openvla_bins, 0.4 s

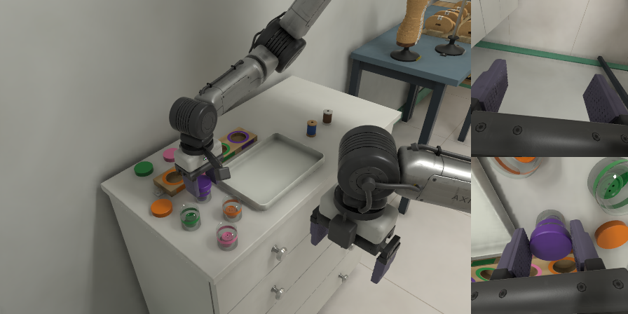R -75 59 860, 5 79 61, -72 45 -53, 48. L 175 144 582, 5 79 61, 72 39 -57, 94. Base. Camera 618, -5 -79 -61

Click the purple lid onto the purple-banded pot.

130 136 136 128 128 128 104 128 128 128 128 128 128 255 128 128 128
